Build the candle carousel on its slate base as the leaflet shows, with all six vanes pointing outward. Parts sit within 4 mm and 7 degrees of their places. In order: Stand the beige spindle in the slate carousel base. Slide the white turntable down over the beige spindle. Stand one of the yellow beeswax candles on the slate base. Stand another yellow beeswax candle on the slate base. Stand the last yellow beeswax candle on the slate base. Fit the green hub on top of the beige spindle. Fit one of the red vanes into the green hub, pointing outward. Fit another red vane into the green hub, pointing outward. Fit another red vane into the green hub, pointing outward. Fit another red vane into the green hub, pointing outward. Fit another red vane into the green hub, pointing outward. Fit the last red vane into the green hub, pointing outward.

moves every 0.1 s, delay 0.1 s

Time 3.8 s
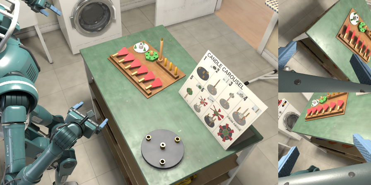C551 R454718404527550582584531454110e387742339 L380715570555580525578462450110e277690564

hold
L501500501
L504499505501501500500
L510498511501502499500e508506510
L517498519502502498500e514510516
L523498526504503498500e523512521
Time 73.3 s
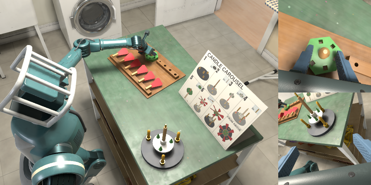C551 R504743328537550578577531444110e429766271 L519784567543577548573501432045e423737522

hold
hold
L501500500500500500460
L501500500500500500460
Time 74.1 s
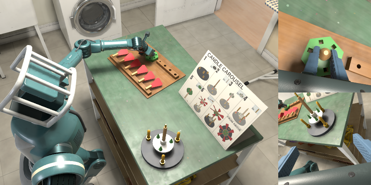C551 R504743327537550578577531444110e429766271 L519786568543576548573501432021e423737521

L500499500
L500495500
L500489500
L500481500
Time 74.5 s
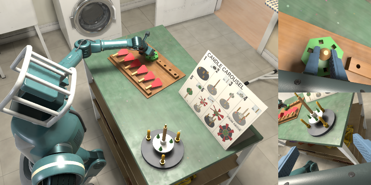C551 R504743328537550578577531444110e429766271 L519785568543577548573501432020e423737521

L500478500
L500484500
hold
hold
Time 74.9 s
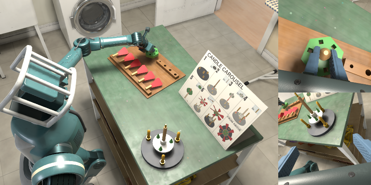C551 R504743327537550578577531444110e429766271 L519778568543577548573501432020e423735522

hold
L500487495501501500500
L500474489501502500500
L500470480500503500500
L501476471499505500500
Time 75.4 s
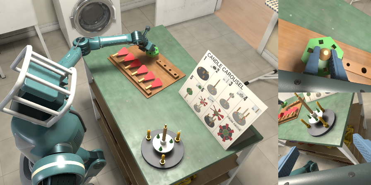C551 R504743328537550578577531444110e429766271 L519773566544576548572501431020e422733522

L502479458500508500500e492492503
L501479447500509500500e492491503
L501477439500510500500e495490502
L501476436499511500500
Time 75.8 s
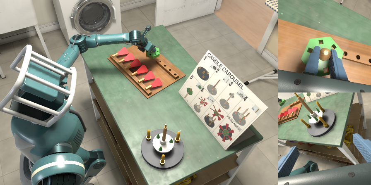C551 R504743328537550578577531444110e429766271 L520763550549576543565501424020e419730523

L502475434499512500500
L502476434500512501500
L502475435500512501500
L502475433500512500500
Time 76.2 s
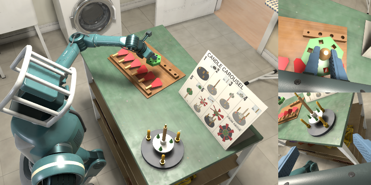C551 R504743328537550578577531444110e429766271 L521753523555576535552501415020e420727523

L501476434500511500500
L501477433500511500500e524488490
L502477434499512500500e525485488
L502477433499512500500
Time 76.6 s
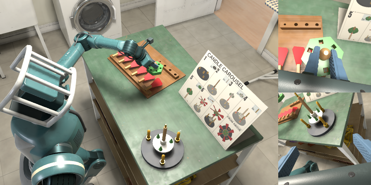C551 R504743328537550578577531444110e429766271 L521743496560576526538501407020e428723520

L501478433500512501500
L501479434500511500500
L501480433500512500500
L501481432500512500500
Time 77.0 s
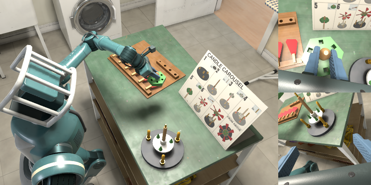C551 R504743328537550578577531444110e429766271 L522734468563576515522501402020e441717512

L501482431500512500500
L500484432499512500500
L500487432499512500500
L501489431500512500500e525484460
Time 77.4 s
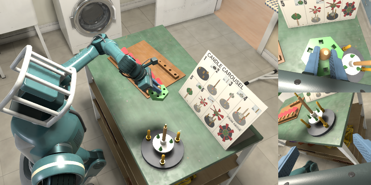C551 R504743327537550578577531444110e429766271 L523726439564577504505501400020e455711499

L501492431500512500500
L500495431500512500500
L500501436499512499500
L500505441499511499500
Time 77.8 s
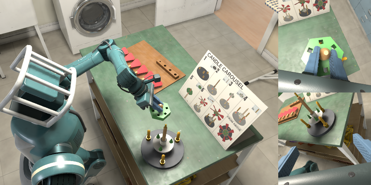C551 R504743327537550578577531444110e429766271 L523723410563577493488501401020e465706481

L500508456500508500500
L499508470500505500500
L500505485
L500502495
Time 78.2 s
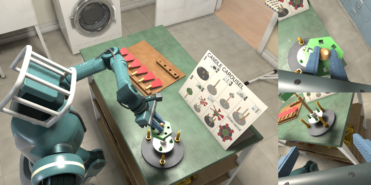C551 R504743327537550578577531444110e429766271 L524726391562577485476501403020e470706468

hold
L500500500500501500500
hold
L500500501
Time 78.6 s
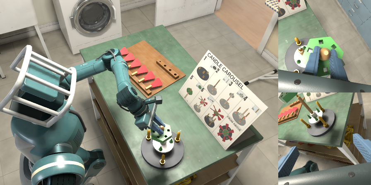C551 R504743327537550578577531444110e429766271 L524726389562577484475501403020e470706467

L501500503
L506500513
L511500524
L513502529
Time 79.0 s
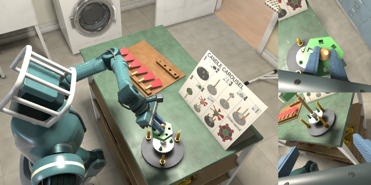C551 R504743327537550578577531444110e429766271 L526726394562577484475501403020e469707471

L513504526
L509505518
L506504511500499500500
L503505505
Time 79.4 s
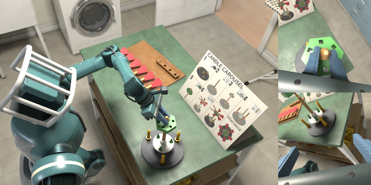C551 R504743328537550578577531444110e429766271 L530728402562577484474501403020e468709476

L501505501
L499506500
L499506500
L500507500
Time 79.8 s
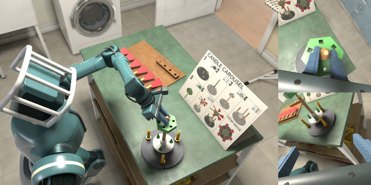C551 R504743327537550578577531444110e429766271 L530731403562577485475501403020e468711477

L500507500
hold
L500501500
hold
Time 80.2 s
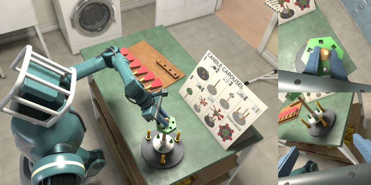C551 R504743327537550578577531444110e429766271 L530732403562577485475501403020e468712478

hold
L499505500
L499509499
L500509500
L500506500
hold
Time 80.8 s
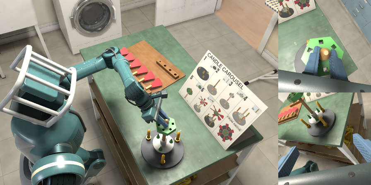C551 R504743328537550578577531444110e429766271 L530735403562577485475501403020e468713478

L500501500500500500514
L500500500
hold
hold
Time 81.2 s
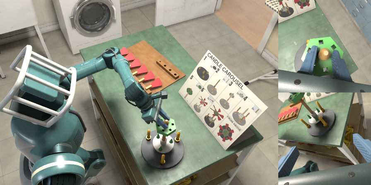C551 R504743327537550578577531444110e429766271 L530736403562577485475501403034e468714478

hold
hold
L497496501
L493492502
L489486503
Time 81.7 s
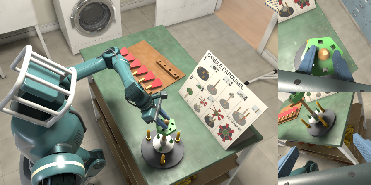C551 R504743327537550578577531444110e429766271 L530736403562577485475501403034e468714478

L485482505
L480479512500498500500
L478482521500496500500
L482492531500493500500
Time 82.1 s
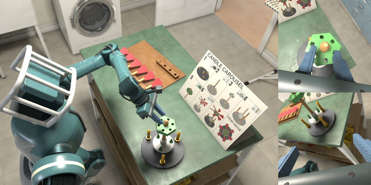C551 R504743327537550578577531444110e429766271 L523729405563577485476501403034e466710481

L489506538500490501497
L494517544500487501500
L497523547500486501500
L498529554500484501500
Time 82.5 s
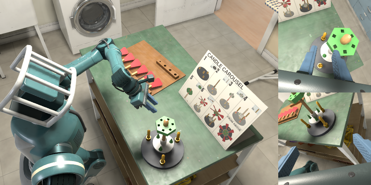C551 R504743327537550578577531444110e429766271 L517731423564577495492500400031e459712495

L498532560500483501500
L497533564500482501500
L497533563500482501500
L497534564500481501500e469515527
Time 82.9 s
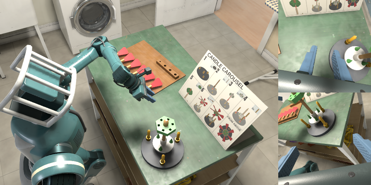C551 R504743328537550578577531444110e429766271 L516742444563577508513500401031e451719505

L497534563501482501500
L496533563501482501500
L496533562500482501500
L497531559500482500500
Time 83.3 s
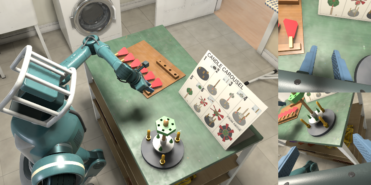C551 R504743327537550578577531444110e429766271 L515756471557578524538501408031e437726515

L497529553500484500500
L497522541500488500500
L498515529500491501500
L499508516
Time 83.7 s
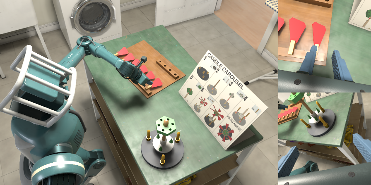C551 R504743328537550578577531444110e429766271 L513768493550578536558500418031e428731520

hold
hold
hold
hold
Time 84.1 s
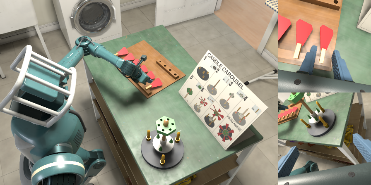C551 R504743327537550578577531444110e429766271 L513770497548579538561501421031e426732521

L502508500e502500499
L505518501500500499500e503503498
L505527502
L503531501
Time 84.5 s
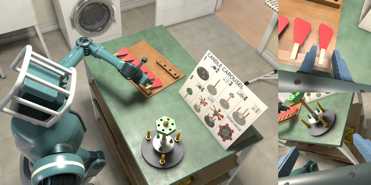C551 R504743327537550578577531444110e429766271 L514775497549578538561501421031e427732521

L501528500
L500521500
L499513500
L500506500
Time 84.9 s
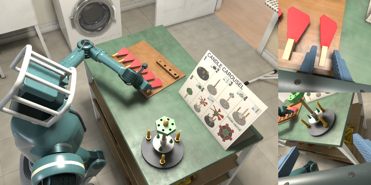C551 R504743327537550578577531444110e429766271 L514785497549578538561501421031e427736520

hold
hold
L500500500500500500469
hold
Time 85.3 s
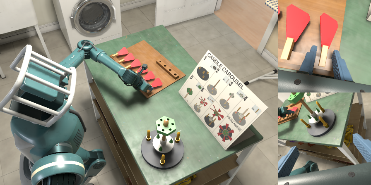C551 R504743327537550578577531444110e429766271 L515786497549578538561501421031e427737520

hold
hold
hold
hold
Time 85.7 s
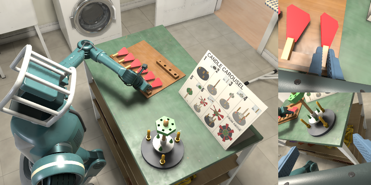C551 R504743328537550578577531444110e429766271 L515786498549578538561501421011e427737520

hold
L500498500501500499500
L500495499502500498500
L500491499
L500487500
L500481500500500499500
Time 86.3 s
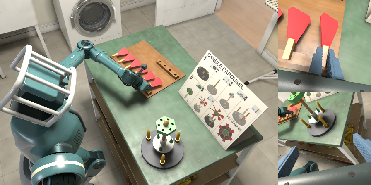C551 R504743328537550578577531444110e429766271 L514784497550577540561501421011e427737520

L500478500
L500486500
L500495500
hold
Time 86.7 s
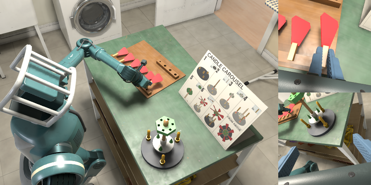C551 R504743327537550578577531444110e429766271 L514777497551576540561501421011e427734520

hold
L501485497500502500500
L502469491500504500500
L503462480500509500500e507483498
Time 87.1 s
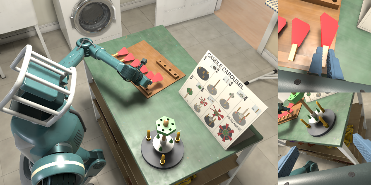C551 R504743328537550578577531444110e429766271 L515773496552576539560501420011e427734520

L504464470500514500500
L506462459500519500500
L507458450500523501500
L507456444500525501500
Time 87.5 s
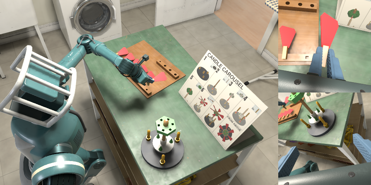C551 R504743328537550578577531444110e429766271 L517757483559576527541501409011e430727519

L507456442500526500500
L507457441500527500500e523478484
L507459441500527500500
L506459439499527500500
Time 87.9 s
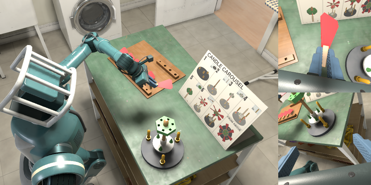C551 R504743328537550578577531444110e429766271 L520739458564577504505502400011e439720514

L506462437499528500500
L505465436500529500500
L505469435500530500500
L505474432499531500500
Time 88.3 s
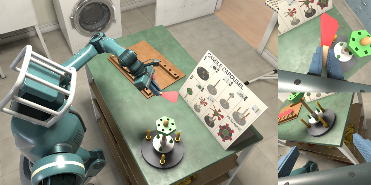C551 R504743328537550578577531444110e429766271 L522723432560577478465501407011e451712503

L505482432499531500500
L503498436500529499500
L502511443499526499500
L501520460499519500500
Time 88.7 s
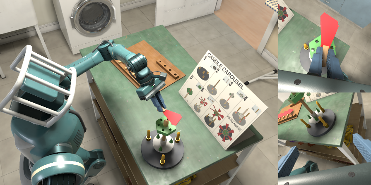C551 R504743327537550578577531444110e429766271 L524719405545577455429501430011e463710488

L501520477499511500500
L500513490500505500500
L500505497
hold
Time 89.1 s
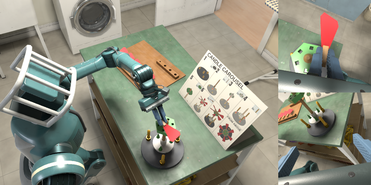C551 R504743327537550578577531444110e429766271 L525725396538577449419501441011e467715481

hold
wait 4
L511500498
L522501495499500499500
L525507493
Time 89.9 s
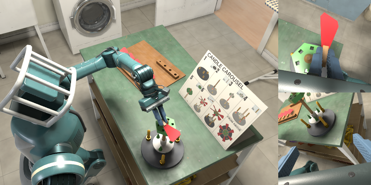C551 R504743328537550578577530444110e429766271 L526725396538577449419501441011e468715480

L522513494
L516512496
L510509498
L504507498
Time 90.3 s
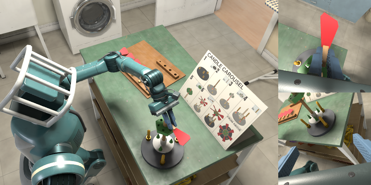C551 R504743327537550578577531444110e429766271 L535729394538576448419501441011e470717475

L501507499
L500507500
L500506501
L500506500
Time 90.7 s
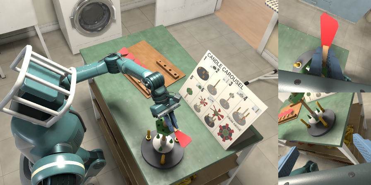C551 R504743327537550578577531444110e429766271 L536732393539576448419501441011e470719475

L500506500
L500504500
hold
hold
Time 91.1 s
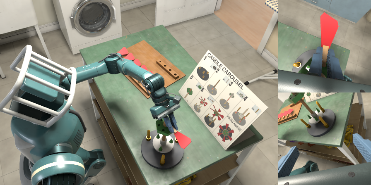C551 R504743327537550578577531444110e429766271 L536734393539576448419501441011e470720475

L500504500
L500507500
L500508500
L500505500
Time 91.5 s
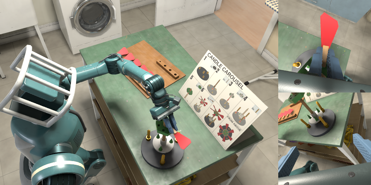C551 R504743328537550578577531444110e429766271 L536736393539576448419501441011e470721476

L500503500
L500502500500500500513
hold
hold
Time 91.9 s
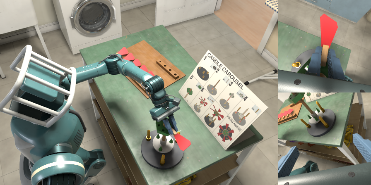C551 R504743327537550578577531444110e429766271 L536737393539576448419501441018e470721476

hold
L500499500
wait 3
L498496502
L496492506
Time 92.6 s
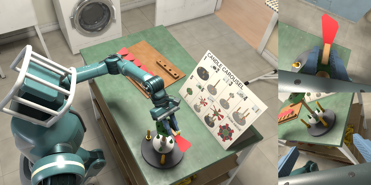C551 R504743327537550578577531444110e429766271 L536737393539576448419501441024e470722476

L493486510
L491482514
L487475520500499500500
L485473529500496500508
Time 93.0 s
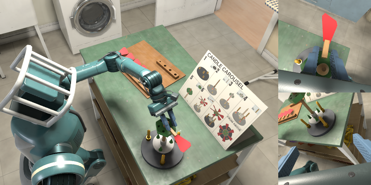C551 R504743327537550578577531444110e429766271 L534732397539576448419501441024e469719479

L485478538500490500500
L487488546500484501500
L488504555500478501500
L487518561500474501500
